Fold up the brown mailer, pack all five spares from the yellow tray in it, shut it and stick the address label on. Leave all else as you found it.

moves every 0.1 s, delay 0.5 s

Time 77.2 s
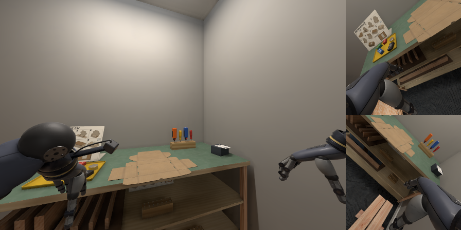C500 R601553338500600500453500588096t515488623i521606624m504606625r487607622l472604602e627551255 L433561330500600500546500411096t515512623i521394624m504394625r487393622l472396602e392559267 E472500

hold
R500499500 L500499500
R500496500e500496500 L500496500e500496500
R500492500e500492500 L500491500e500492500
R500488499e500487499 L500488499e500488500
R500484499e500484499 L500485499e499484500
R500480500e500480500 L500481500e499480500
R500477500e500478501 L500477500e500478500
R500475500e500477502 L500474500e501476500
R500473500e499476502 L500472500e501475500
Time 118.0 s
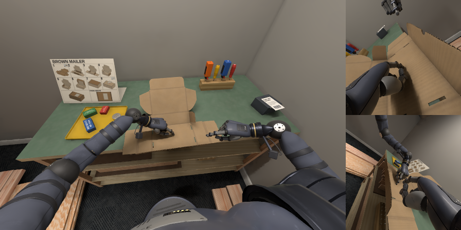C549 R556625323459590514413456523000t533578594i529610621m506540564r490538558l478537554e620601239 L485649341511599502402511482000t533422594i529391622m506460564r490462559l478462555e407605277 E487549

R504501521485521504500
R503501520485522504500
R502501520486522503500e509482509
R500500520486522503500
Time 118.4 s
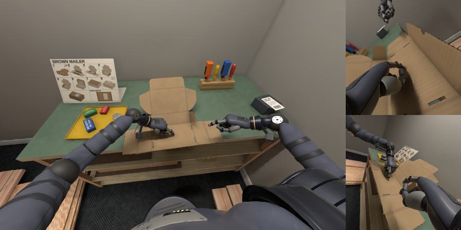C549 R560625332453588498426462555000t533578594i529610621m506540564r490538558l478537554e623597247 L485649341511599502402511482000t533422594i529390622m506460564r490462559l478462555e407605277 E487549

R500500520486522503500
R500501519487522503500
R500501519487522503500
R499501519486523503500
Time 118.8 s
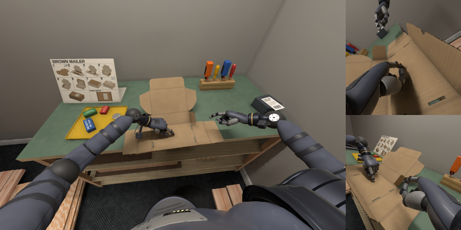C549 R561625341446584493450474583000t533578594i529610621m506540564r490538558l478537554e625593250 L485649341511599502402511482000t533422594i529390621m506460564r490462559l478462555e407605277 E487549

R498501519486523503500
R498501515490518502500
R500500508495509501500
hold
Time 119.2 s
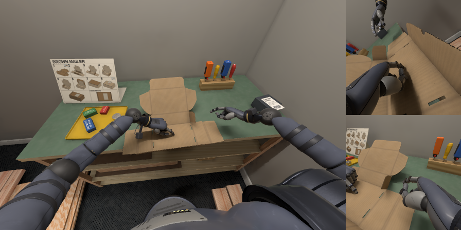C549 R561625349440580495481492598000t533578594i529610621m506540564r490538558l478537554e629584256 L485649341511599502402511482000t533422594i529390621m506460564r490462559l478462555e408605277 E487549

R501501500
hold
Rt500499503m500500501
Rt499485516i498499502m500498512r500498504l500499501 Li502514503
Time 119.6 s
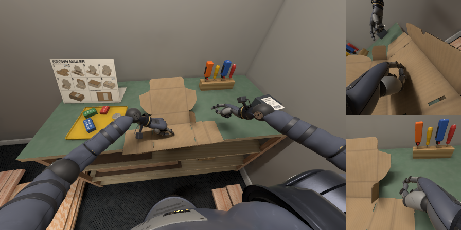C549 R560625357436577500512510599000t533578594i529610621m506540564r490538558l478537554e630578264 L485649341511599502402511482000t533422594i529390621m506460564r490462559l478462555e408605277 E487549

Rt494456530i495498502m499510540r500499529l502495512
Rt489429527i493496502m499541556r497527558l500506540
Rt486430512m498564544r497563555l495541552 Li502515504
Rt488452499i497498501m499554519r498563530l493572531
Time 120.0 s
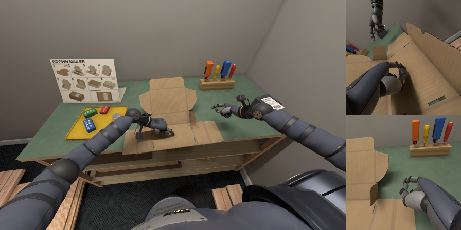C549 R560625357436577500514511598000t533578594i529610621m506540564r490538558l478537554e630578265 L484649341511599502402511482000t533422594i529390621m506460564r490462559l478462555e408605277 E487549

Rt493477496r500538505l495555507
Rm500510500r500515498
Rt499497499m500504500r500509499l500508496
Rl499506497 Li501516505
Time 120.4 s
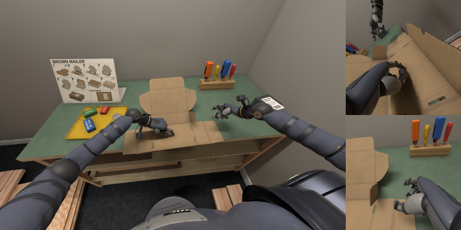C549 R560625357436577500514511598047t525523627i523607623m504563617r489548607l477535585e630578264 L484649341511599502402511482000t533422594i529390621m506460564r490462559l478462555e407605277 E487549

R498508508503498503500l499506497
R494521520507493509500 Li501515505
R488529528510490513500 Li502515504
R479532529510490513500
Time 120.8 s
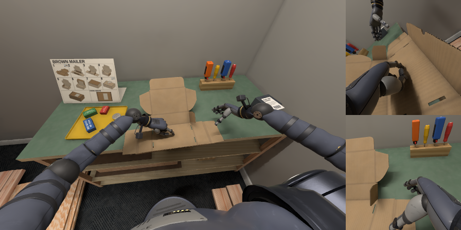C549 R560625357436577500514511598096t516489623i521606624m504605626r487602622l473597606e630578264 L485649341511599502402511482000t533422594i529390621m506460564r490462559l478462555e408605277 E487549

R469529523508492511500
R461520513505496506500
R459512503
R462506498
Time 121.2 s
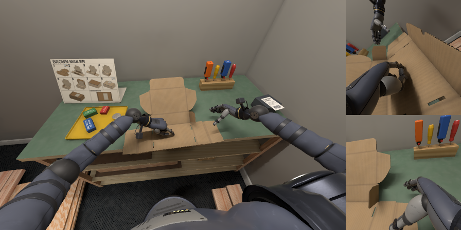C549 R558631363430571500506505600096t515488623i521606624m504606626r488607622l472604603e628584266 L485649342511599502402511482000t533422594i528390622m506460564r490462559l478462555e408605277 E487549

R465502496 Li502514504
R468501495
R472500492501499500500
R481499486505496500500
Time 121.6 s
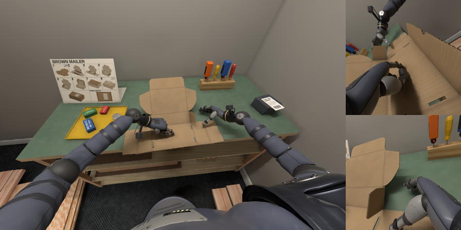C549 R544640370421561499496496600096t515488623i521606624m504606626r488607622l472604602e613605271 L485649341511599502402511482000t533422594i529391622m506460564r490462559l478462555e407605276 E487549

R489497481508494500500
R494497479509493500500 Li501514504
R495501480508493500500i502498501
R496506483507494500500i503497501
